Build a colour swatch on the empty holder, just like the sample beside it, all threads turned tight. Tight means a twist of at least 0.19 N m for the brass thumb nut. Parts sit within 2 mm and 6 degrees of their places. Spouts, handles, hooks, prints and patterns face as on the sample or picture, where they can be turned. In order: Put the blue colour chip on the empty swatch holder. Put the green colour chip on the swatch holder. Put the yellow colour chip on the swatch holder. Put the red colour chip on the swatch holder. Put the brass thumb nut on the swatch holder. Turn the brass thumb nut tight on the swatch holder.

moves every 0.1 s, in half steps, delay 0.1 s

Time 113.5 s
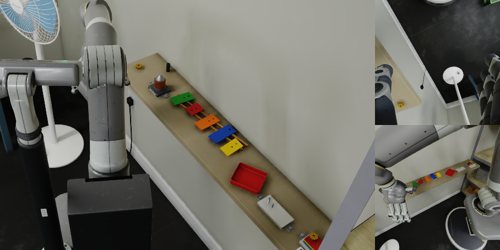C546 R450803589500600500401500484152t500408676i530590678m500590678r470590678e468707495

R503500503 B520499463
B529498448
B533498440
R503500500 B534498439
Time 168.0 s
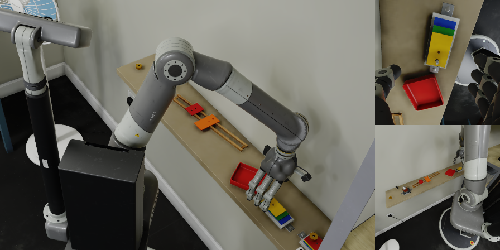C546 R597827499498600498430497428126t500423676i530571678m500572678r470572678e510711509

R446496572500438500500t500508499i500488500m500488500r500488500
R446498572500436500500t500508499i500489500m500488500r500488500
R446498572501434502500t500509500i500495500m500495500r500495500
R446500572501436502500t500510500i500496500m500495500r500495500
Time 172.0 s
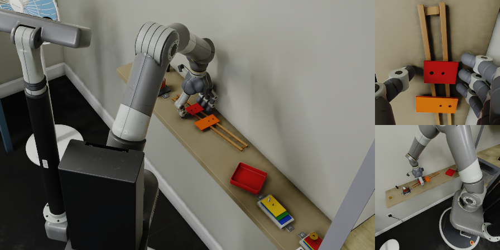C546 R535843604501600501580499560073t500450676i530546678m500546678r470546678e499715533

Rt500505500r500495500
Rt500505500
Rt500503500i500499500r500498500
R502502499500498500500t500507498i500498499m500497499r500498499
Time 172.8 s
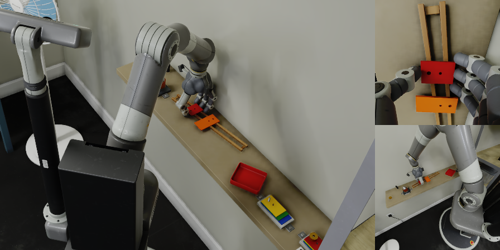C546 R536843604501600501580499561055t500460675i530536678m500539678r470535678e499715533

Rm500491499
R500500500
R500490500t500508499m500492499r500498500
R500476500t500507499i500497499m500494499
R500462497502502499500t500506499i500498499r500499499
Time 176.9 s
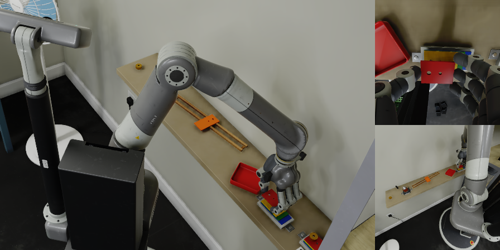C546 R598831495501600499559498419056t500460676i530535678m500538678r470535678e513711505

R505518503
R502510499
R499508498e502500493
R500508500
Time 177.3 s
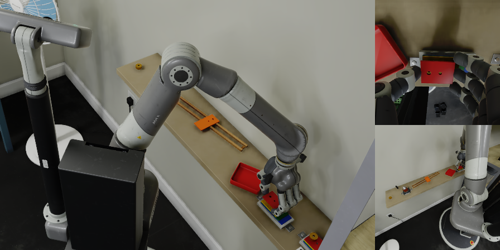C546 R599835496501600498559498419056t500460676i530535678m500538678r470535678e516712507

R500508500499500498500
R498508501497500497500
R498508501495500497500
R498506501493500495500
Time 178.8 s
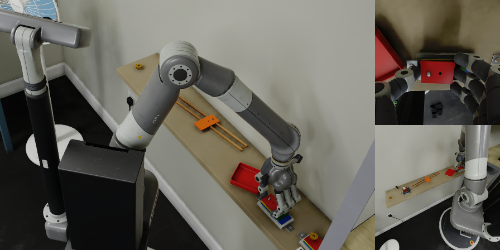C546 R599838496506600492559490420059t500458676i530537678m500539678r470537678e515712508

Rt500495500i500507500m500506500r500507500
Rt500497500m500506500
R500498500
R500484500i500501500m500501500
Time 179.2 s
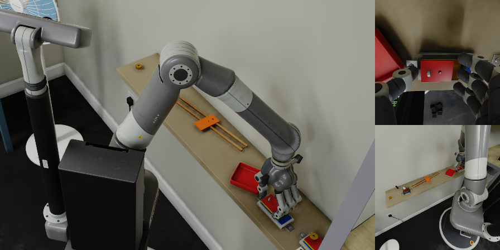C546 R599838496506600492559490420069t500454676i530544678m500546678r470543678e515712508

R498468501500498500500t500504500i500495500m500496500r500496501
R494456505500492500500t500512500i500488500m500488500r500488501
R491450511500486500500t500512500i500488500m500488500r500488500
R477454525500478500500t500512500i500489500m500488500r500489500
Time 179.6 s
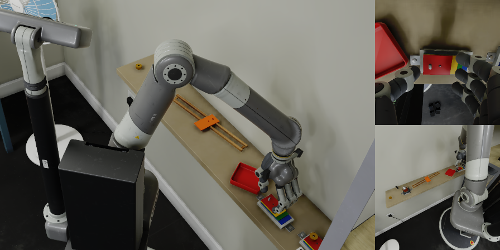C546 R598831497506600492562490422057t500460676i530537678m500539678r470537679e511710506

R460460539501470502500t500506500i500494500m500495500
R445468555501462502500t500505500m500495500
R434476567501456502500t500503499i500498499m500498499r500498499
R427484575500454503500t500506498i500497499m500497499r500497499
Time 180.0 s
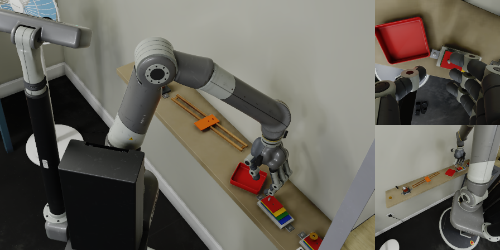C546 R589822507508600495580491440039t500468676i530529678m500531678r470529678e499706501

R426490577500452503500t500501500i500499500m500498500r500500499
R427496575501452502500i500501500r500501500
R426498574503454503500t500498501
R426500574501454504500i500501500
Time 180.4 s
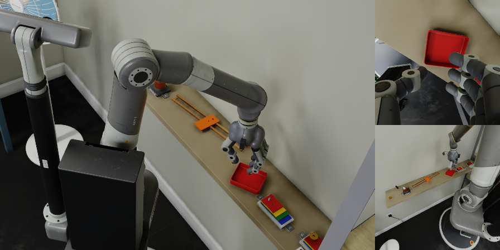C546 R573820524509600498596491473036t500470676i530528678m500529678r470528677e487703495

R426500577500454503500
R426500577500454503500
R427500575500454503500
R427500575500452503500
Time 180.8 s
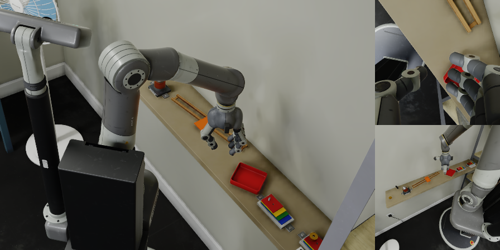C546 R556820541507600500599493509036t500470676i530529678m500529678r470528678e481703491

R429500577503452503500
R430500578501454504500
R431500580500454503500
R434500583500454503500
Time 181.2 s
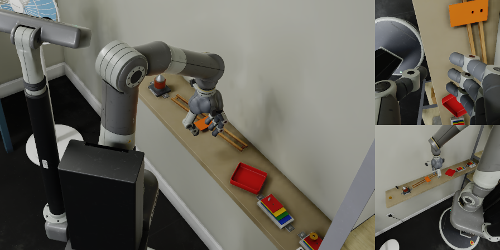C546 R540820558506600502589494544036t500470676i530529678m500529678r470528678e479703492

R436500582501454502500
R437500583501454502500
R438500585500454503500
R439500586500454503500
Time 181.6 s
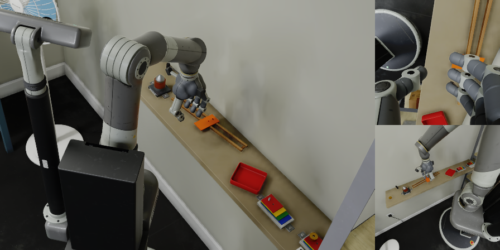C546 R525820577504600503568495573036t500470676i530529678m500529678r470528678e481703498

R441500588500452503500
R444500588500452503500
R445500589500454500500
R446500591500454500500
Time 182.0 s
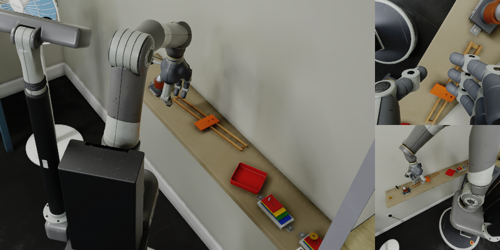C546 R513820597501600503537497593036t500470676i530529678m500529678r470528678e484705510

R446500591501454502500
R449500591501454502500
R449500591500454500500
R449500591500454500500
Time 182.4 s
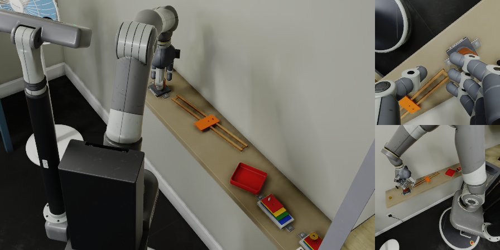C546 R501820617500600502501498600036t500470676i530529678m500529678r470528678e486709525

R449500591500452500500
R449502591500452500500
R447506592500454500500
R450512593500454500500
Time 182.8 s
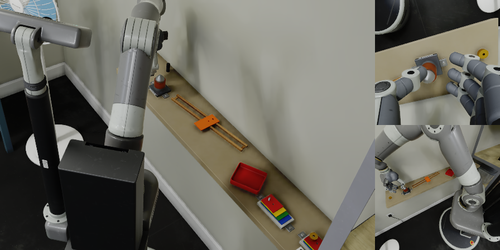C546 R489820638500600500465500594036t500470676i530529678m500529678r470528678e487718542

R455516592500454500500
R459524585502456499500
R466534574502462499500
R480540554503474500500
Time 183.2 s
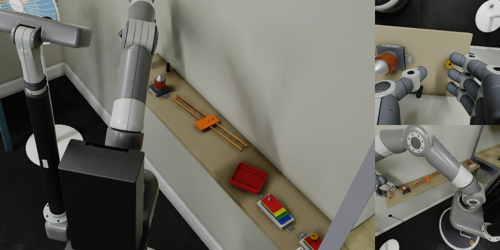C546 R479825657500600499435501576036t500470676i530529678m500529678r470528678e485732560

R494544536503486500500
R503536519501494502500
R504526507
R504512502
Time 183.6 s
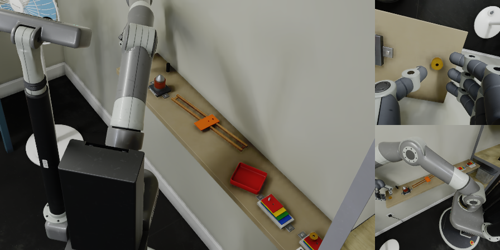C546 R478834664500600499428500569036t500470676i530529678m500529678r470528678e485742568

R503502500502500499500
hold
hold
R500508497
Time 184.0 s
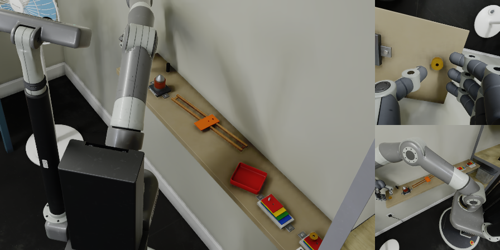C546 R478835665500600500428500569036t500470676i530529678m500529678r470528678e485742569

R499516498
R499518498
R499518498
R500516497
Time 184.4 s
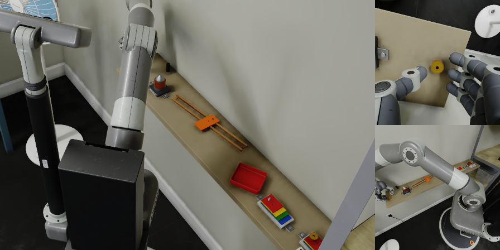C546 R478838664500600500428500569036t500470676i530529678m500529678r470528678e485743569

R500516500
R501514502
R500512500
R500512500
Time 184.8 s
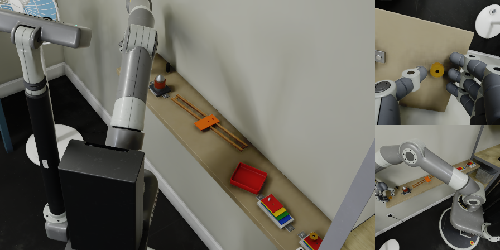C546 R478841664500600500428500569036t500470676i530529678m500529678r470528678e485744570

R500510500
R500506500
Rt500504500i500497500m500496500r500497500
Rt500512500i500489500m500488500r500489500
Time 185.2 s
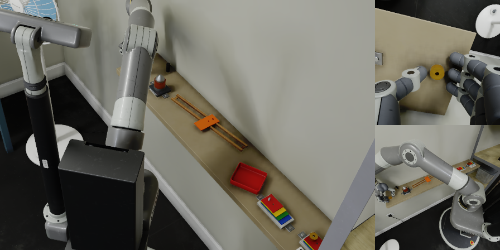C546 R478843664500600500428500569036t500470676i530529678m500529678r470528678e485744570

Rt500512500i500489500m500488500
Rt500510500i500489500m500490500r500489500
Rt500501499i500502500m500500499r500503500
Rt500504497i500503499m500498497r500503499
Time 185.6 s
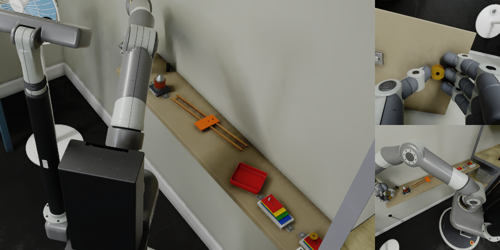C546 R478843664500600500428500569021t500478677i530517678m500521679r470517678e485744570

Rt500507496i500502499m500495497r500502499
hold
Rt500507497i500497499m500492498r500497499
Rt500507498m500491498
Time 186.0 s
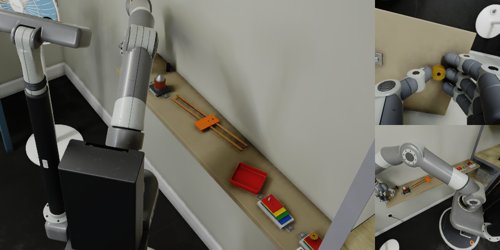C546 R478843664500600500428500569021t500479675i530520677m500523678r470520677e485744570

Rr500498500
R500498500i500499500
R500488500m500490497
R500474500r500499500
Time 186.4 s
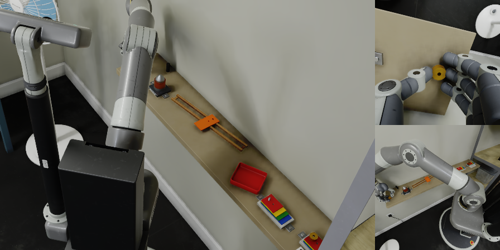C546 R478843664500600500428500569020t500480675i530517676m500523679r470518677e485744570

R502456499
R503444495e507482486
R511430485500498500500
R520422475500496500500
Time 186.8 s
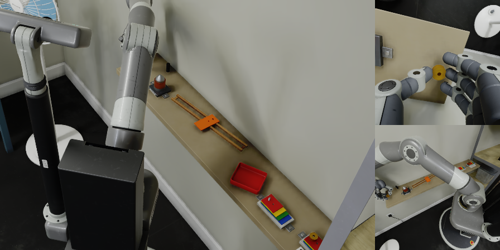C546 R478834664500600500428500569020t500480675i530517676m500523679r470517677e486741568

R532424457500496500500
R543436442498496501500
R552450429498496501500
R559464421498496501500
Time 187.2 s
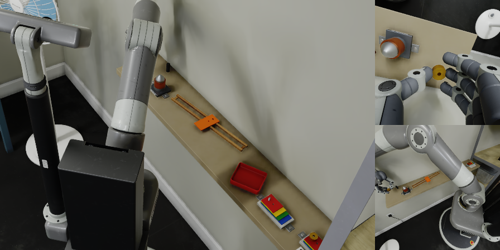C546 R485818655500600501426500567020t500480675i530517676m500523679r470517677e489730557

R562476415499496498500
R563486414499496498500
R563494414497496500500i500499500m500489496
R565498416497496500500
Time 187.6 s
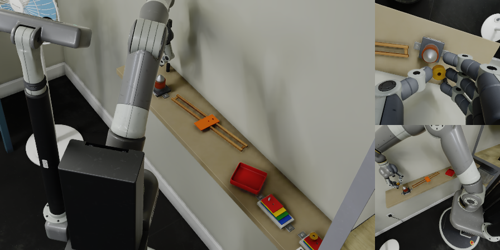C546 R500812634500600501423499564020t500480675i530517676m500523679r470517677e492718540

R565500416498496501500
R563500414498496501500
R565500413499496498500
R563500414499496498500
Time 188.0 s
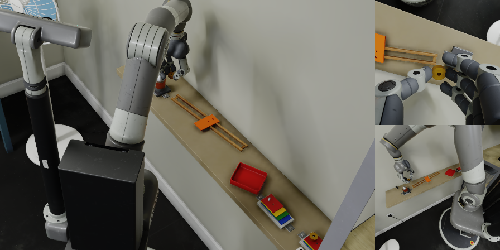C546 R514812615500600501421499561020t500480675i530516676m500523678r470517677e493711525

R563498414497496500500
R563498414497496500500
R563500414500496500500
R563500414500496500500
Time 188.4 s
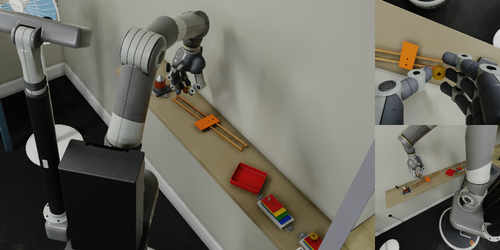C546 R528812596500600501419499559020t500480675i530516676m500523678r470517677e491706513

R563500414499496498500
R565500416497496500500
R565498416497496500500
R563500414499496498500
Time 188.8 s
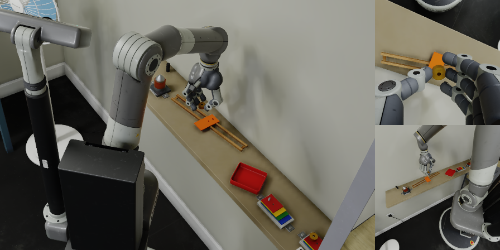C546 R543812576500600501417499556020t500480675i530516676m500523678r470517677e488704504

R563500414499496498500
R563498414500496500500
R565500416498496501500
R563500414497496500500
